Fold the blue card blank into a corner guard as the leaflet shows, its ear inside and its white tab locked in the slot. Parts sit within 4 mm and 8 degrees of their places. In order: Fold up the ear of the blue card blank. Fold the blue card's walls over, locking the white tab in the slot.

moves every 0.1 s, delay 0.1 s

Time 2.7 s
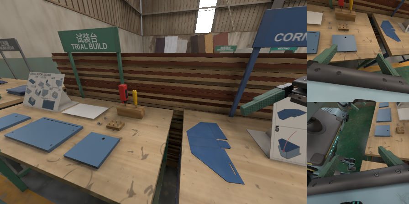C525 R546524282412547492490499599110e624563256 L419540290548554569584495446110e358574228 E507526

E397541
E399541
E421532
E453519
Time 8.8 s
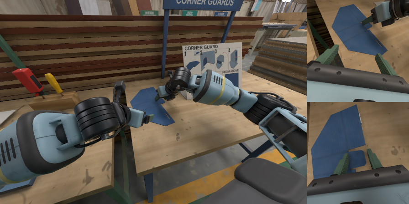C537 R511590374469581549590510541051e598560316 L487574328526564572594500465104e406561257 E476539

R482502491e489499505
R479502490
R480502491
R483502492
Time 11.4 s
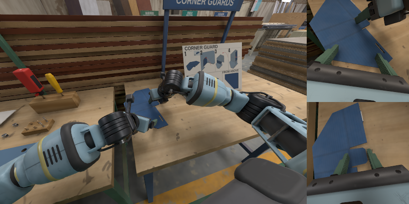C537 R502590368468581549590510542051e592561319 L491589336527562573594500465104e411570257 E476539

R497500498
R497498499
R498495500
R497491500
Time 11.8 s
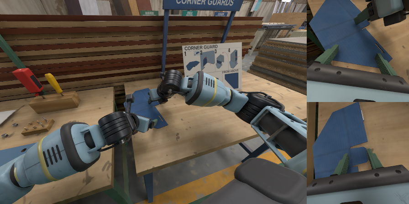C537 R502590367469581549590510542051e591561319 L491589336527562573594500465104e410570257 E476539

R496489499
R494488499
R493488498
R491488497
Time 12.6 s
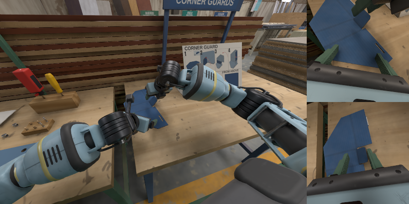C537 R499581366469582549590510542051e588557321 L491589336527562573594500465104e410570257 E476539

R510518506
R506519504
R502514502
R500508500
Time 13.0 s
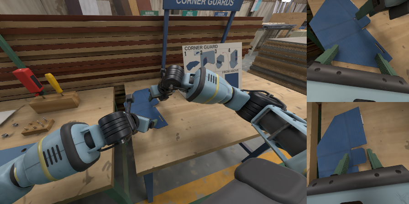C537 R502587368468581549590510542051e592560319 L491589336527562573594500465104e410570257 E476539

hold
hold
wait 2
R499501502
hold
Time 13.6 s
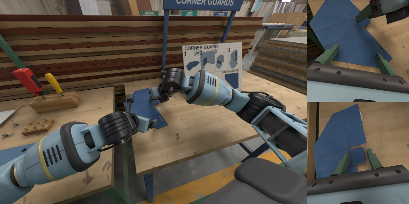C537 R502588368468581549590510542051e592561319 L491589336527562573594500465104e410570257 E476539

hold
R500501501
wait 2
R497502499
R493502498
R493497498
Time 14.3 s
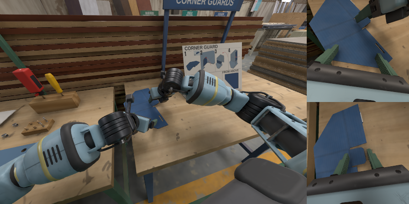C537 R502589368468581549590510542051e592561319 L491589336527562573594500465104e410570257 E476539

R494490499
R492487497e495492503
R491488497
R489491496498499503500
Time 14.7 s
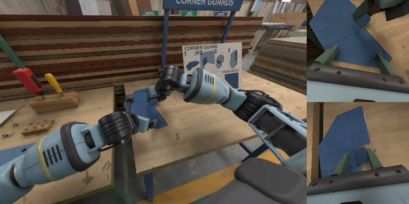C537 R499585367469581549590510542051e589559320 L491589336527562573594500465104e410570257 E476539

R487494495497500506500
R484497494496500507500
R481497493496500508500
R482498493496500508500 L498511500
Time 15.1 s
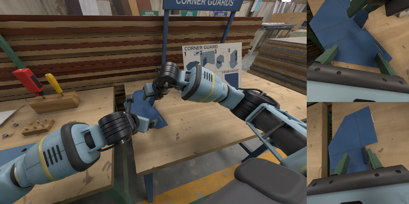C537 R494582364463581546589517541051e586559321 L491590336527562573594500465104e410570257 E476539

R485500493497500508500
R486505494498500506500
R487509495498500504500
R490511497
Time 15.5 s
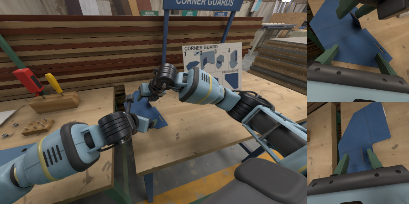C537 R487582361454578542587529540051e584562321 L491590336527562573594500465104e410570257 E476539

R496509499499500500500
R504503503498499496500
R510497506495498491500
R512496507492498488500
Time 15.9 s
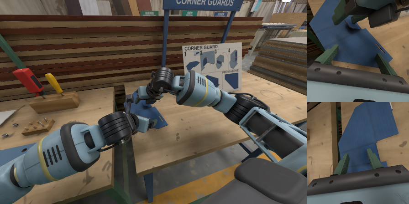C537 R485585360455579540587529540051e582563321 L491590336527562573594500465104e410570257 E476539

R512498507490498487500
R512500507488497486500
R511501506487497486500
R510502505487497487500
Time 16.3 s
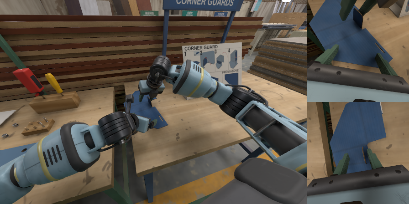C537 R490584363470592526590518540051e576556323 L491590336527562573594500465104e410570257 E476539

R510502505487497488482
R509502505486497490500
R508503505485498491473
R506503503486498494500
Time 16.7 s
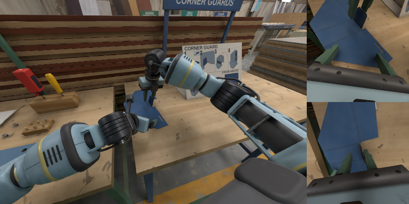C537 R495584365486599505590510542033e567551325 L491590336527562573594500465104e410570257 E476539

R503502502489498498500
R502501502494499500500
hold
hold
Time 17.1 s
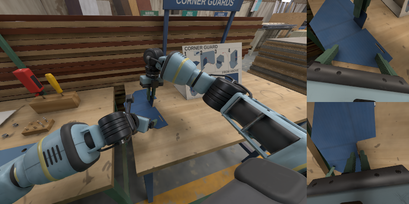C537 R497585365492599489590513542014e560549324 L491589336527562573594500465104e410570257 E476539

R499501501500500500486
hold
hold
hold
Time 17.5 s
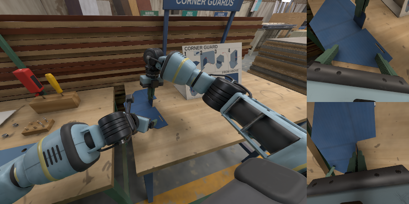C537 R497585365492599488590513542003e560549324 L491590336527562573594500465104e410570257 E476539

R500501501501501500500
R501500500504501502500
R501499499507500504500
R502498499510500506500
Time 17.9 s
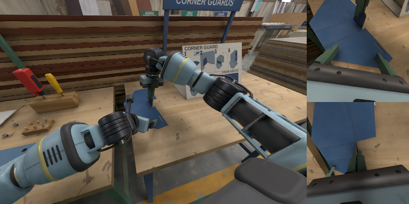C537 R497584365490599491590513542002e562550325 L491590336527562573594500465104e410570257 E476539

R502498498513500507500
R503498497514500509500
R503498497515500509500
R503499496515500509500
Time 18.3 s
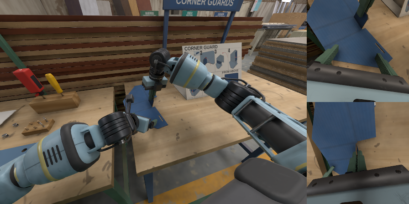C537 R498583364479597509588514545002e574553324 L491590336527562573594500465104e410570257 E476539

R503499496515499509500
R503499496515499509500e530506492
R503500496515499509500e529505491
R503500495515499509500
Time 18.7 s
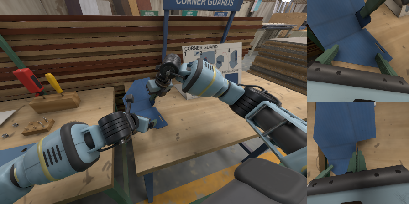C537 R499581361466589531585516550002e588556321 L491590336527562573594500465104e410570257 E476539

R503501495515499508500
R503502495515499508500
R503502495514499508500
R502502496512498507500
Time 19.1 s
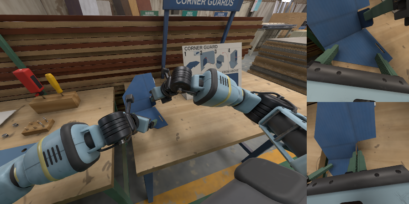C537 R500581359454573550583514554002e599560316 L491589336527562573594500465104e410570257 E476539

R501502497509498505524
hold
R500502500501500500500
hold
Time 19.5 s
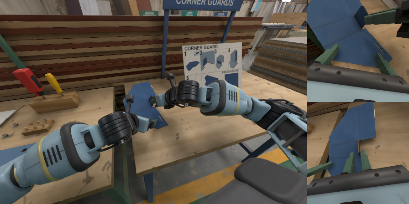C537 R501581357448562559580513558025e605563313 L491589336527562573594500465104e410570257 E476539

R501499502499500500540
R502491505498500501540
R502482509497501502540
R500478519492501504540
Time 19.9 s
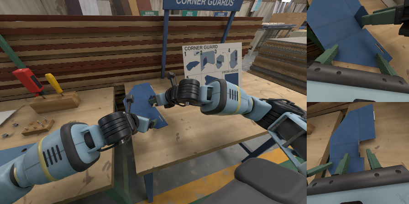C537 R502579358447562559580514558054e605562313 L491589336527562573594500465104e410570257 E476539

R497477530488502506538
R494480538486502508500e484489510
R492485541485502509500
R490490543485502509500
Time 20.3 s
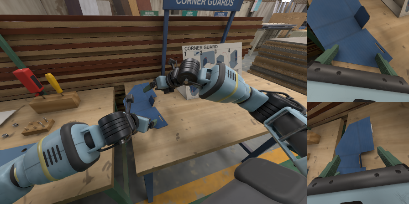C537 R500570369443566550580530552107e600558316 L491590336527562573594500465104e410570257 E476539

R488493544485502508500
R487495543487502508500
R487498541488502507500
R487502535491502505500
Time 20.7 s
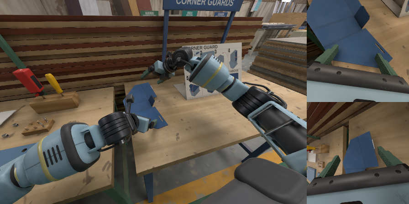C537 R495565388435567536576550542107e587556321 L491590336527562573594500465104e410570257 E476539

R488504527495501503500
R493504516498501501500
hold
R500501502
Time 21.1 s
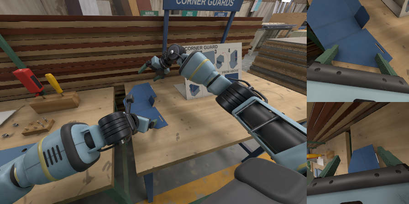C537 R491566399432567530573558535107e573553324 L491590336527562573594500465104e410570257 E476539

hold
R499502502
R495508504 L499512500
R489516506 L499514500
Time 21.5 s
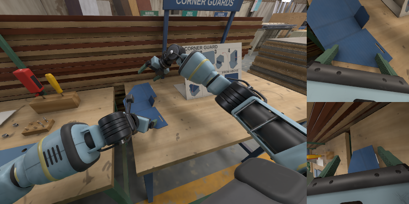C537 R490566399432567531573558535107e573553324 L491590336527562573594500465104e410570257 E476539

R482525509
R477529512
R477527511499500500500
R482519508
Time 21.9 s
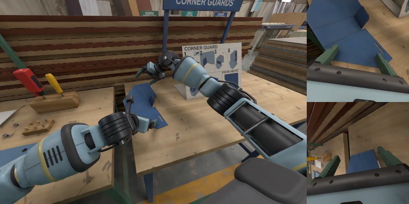C537 R483575403432567531574558535107e564555324 L491590336528562574594500465104e410571257 E476539

R489504503
R495489498501500500500
R500480495502500500500
R503476493502500499500
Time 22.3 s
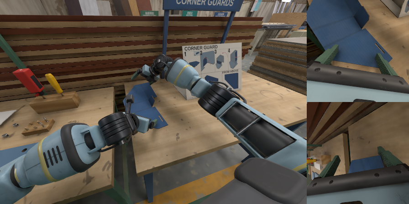C537 R478578404432567530573558535107e558554324 L491590336528562574594500465104e410571257 E476539

R505474489501501499500
R506472486501501499500
R507472483502500499500
R508473482503501499500
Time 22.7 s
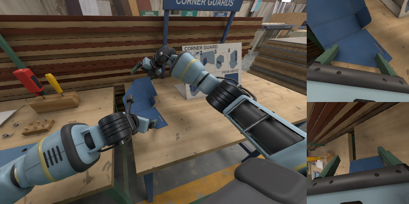C537 R480566399434567533575556536107e565552325 L491590336528562574594500465104e410571257 E476539

R509476480504501499500
R510478478504501500500
R511481476503501500500
R511483474503501499500
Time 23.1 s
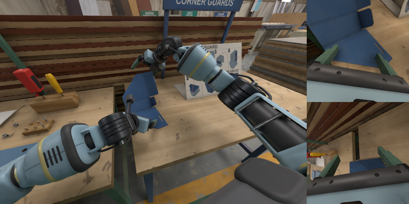C537 R485554389435566538576553538107e575550324 L491590336528562574594500465104e410571257 E476539

R512485473504502499500
R513488472505502499500
R513492472505502498500
R514494471505503498500
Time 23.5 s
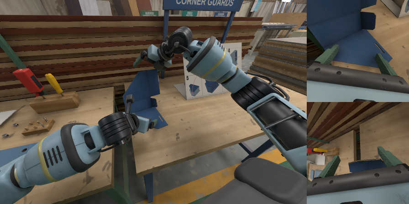C537 R490547377437564545578549540107e586549322 L491590336528562574594500465104e410571257 E476539

R514498470505503498500
R514501470505503497500e521496493
R513505471505503496500
R512507471504502497500
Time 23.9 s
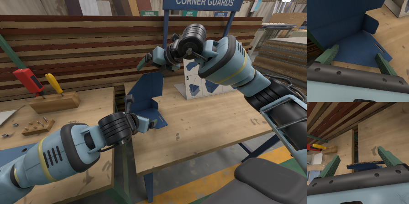C537 R497545364441561553581543540107e596547319 L491590336528562574594500465104e410571257 E476539

R509508473503502498500
R504508475502501499500
R498507479500500499500
R493505484497499500500
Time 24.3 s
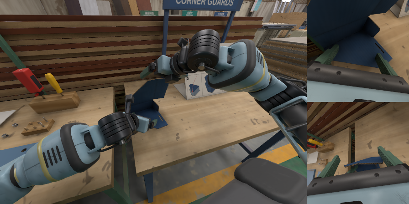C537 R502548351446560559584537540108e602548317 L491589336528562574594500465104e410571257 E476539

R492503491
hold
hold
hold
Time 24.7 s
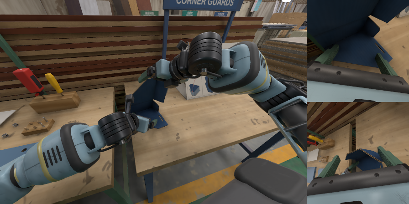C537 R500549347445561557584538540107e600548317 L491589336528562574594500465104e410571257 E476539

R501504496497500500500 L498513500
R503508490495500501500 L498511500
R504513487493500502500
R504515486490501501500
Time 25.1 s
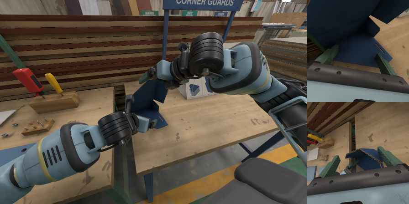C537 R501550344445563555583540538107e601548317 L491589336527562574594500465104e410570257 E476539

R503517488487502500500e504499498
R502518491484504500500e500501500
R504521494484504498500e499504500
R505525495486503497486
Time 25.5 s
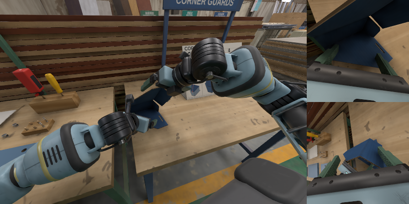C537 R503557339446572544584547528107e603549316 L491589336527562574594500465104e410570257 E476539

R505527496490502497500
R503528496493501497478
R499526499496501499500
R496525502498501500495
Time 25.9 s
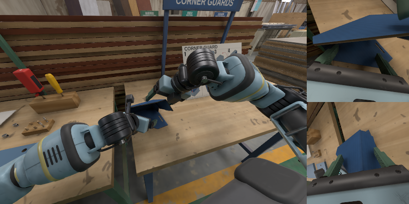C537 R505568337451580534587546518081e603553315 L491590336527562573594500465104e410571257 E476539

R495521504
R494516504
R495509503
hold
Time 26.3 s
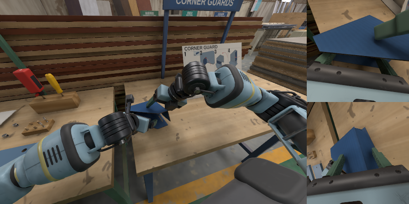C537 R503577338452581533587546516077e603557315 L491590336527562573594500465104e410571257 E476539

hold
hold
R498504504499500502500
R496507507498500503500
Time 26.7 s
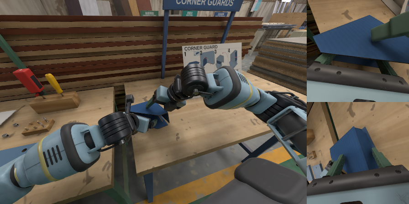C537 R503577338451581533587546516077e603557315 L491590336527562573594500465104e410571257 E476539

R495508509498500504500
R495508508499500503500
R496507505
R497507502499500501500
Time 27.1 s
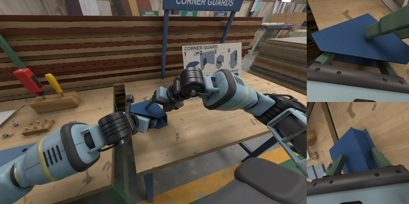C537 R501580341447579531585551515077e604559314 L491590336527562573594500465104e410571257 E476539

R498506501498500504500
R498505501497500506500
R498504500497500507500
R498503500497500507500e508501495
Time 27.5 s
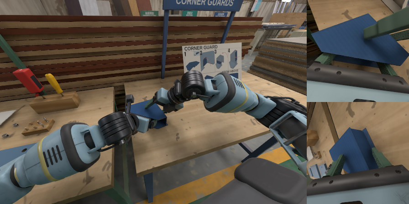C537 R501582341443577529582556513077e606561313 L491590336527562573594500465104e410571257 E476539

R497504500498500503500
R497504499499500500500
R497505499500500499500
R497507499
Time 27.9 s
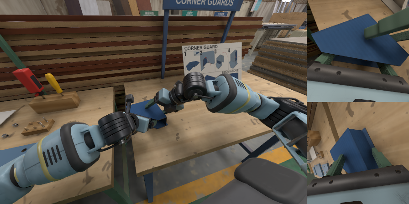C537 R501582341440575528580559512077e608561312 L491589336527562573594500465104e410570257 E476539

hold
hold
R499502500 L498504500
R500497501500499498523 L498499499
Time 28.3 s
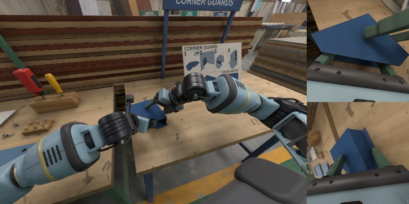C537 R501583341440575529580559512077e608561311 L491589336527562573594500465104e410570257 E476539

R503490504 L497494494
R507484506 L495490486
R511478510 L492486478
R511475513 L490484473
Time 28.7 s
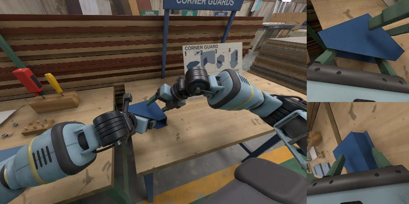C537 R503577342441576528580558513076e608559311 L489586331526564572594500465104e409569256 E476539

R510473514 L489482471
R509474514 L489482473
R507477512 L491484477e487490493
R504484509 L494489483e490491495
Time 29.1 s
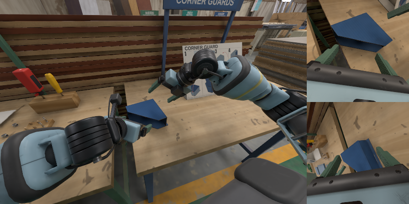C537 R508566349441576528580558513100e609554312 L484578319526564572594500465104e402566252 E476539

R502492505 L497495491
R501498502
hold
hold
hold
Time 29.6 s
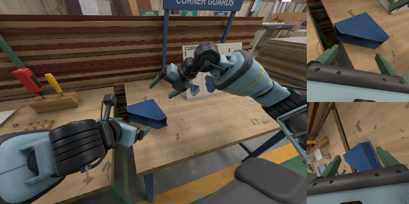C537 R509563350441576528580558513100e608553312 L483577316526564572594500465104e399564251 E476539

hold
hold
R500500499
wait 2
L500500500
hold
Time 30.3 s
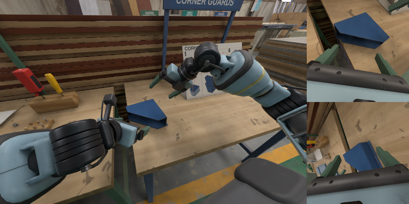C537 R509563350441576528580558513100e608553312 L483577316526564572594500465104e399564251 E476539

hold
hold
hold
hold
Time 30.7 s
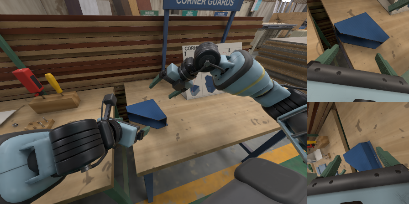C537 R509563350441576528580558513100e608553312 L483577316526564572594500465104e399564251 E476539

hold
hold
hold
hold
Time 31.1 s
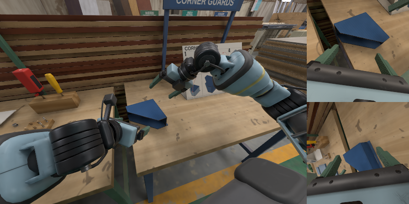C537 R509563350441576528580558513100e608553312 L483577316526564572594500465104e399564251 E476539

done
